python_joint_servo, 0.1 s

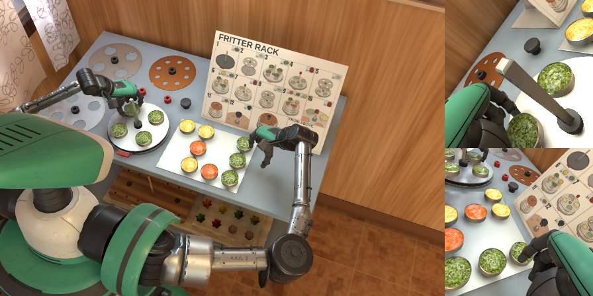R joints 67 64 -57 87 108 -69 -31, 523 -270 93, -20 17 -97, 64 77 0, 42, tips 15 8 124, 15 86 126, 6 43 74, -10 40 66, -21 39 59. L joints 47 53 -43 107 53 -64 16, 545 199 41, 0 1 -100, -91 42 0, 32, tips 14 -15 124, 15 -79 126, 6 -46 62, -10 -43 56, -22 -42 51. Torso joints 232. Base. Camera -187 -507 1213, 51 25 -83, 43 -90 -1
right.servo_j([1.161, 1.116, -0.999, 1.524, 1.891, -1.197, -0.544])
right.gripper.move(0.042)
right.move_thumb(0.015, 0.008, 0.124)
right.move_index(0.015, 0.086, 0.126)
right.move_middle(0.006, 0.043, 0.074)
right.move_ring(-0.010, 0.040, 0.066)
right.move_little(-0.021, 0.039, 0.059)
left.servo_j([0.813, 0.918, -0.744, 1.866, 0.929, -1.125, 0.279])
left.gripper.move(0.032)
left.move_thumb(0.014, -0.015, 0.124)
left.move_index(0.015, -0.079, 0.126)
left.move_middle(0.006, -0.046, 0.062)
left.move_ring(-0.010, -0.043, 0.056)
left.move_little(-0.022, -0.042, 0.051)
torso.move(0.232)
base.move(0.000, 0.000, 0.000)

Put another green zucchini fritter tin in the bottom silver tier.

right.servo_j([1.161, 1.116, -0.999, 1.523, 1.891, -1.197, -0.544])
right.move_ring(-0.010, 0.040, 0.065)
left.servo_j([0.809, 0.915, -0.747, 1.864, 0.922, -1.120, 0.280])
left.gripper.move(0.033)
left.move_thumb(0.014, -0.014, 0.125)
left.move_index(0.015, -0.080, 0.126)
left.move_middle(0.006, -0.045, 0.063)
left.move_little(-0.021, -0.041, 0.051)
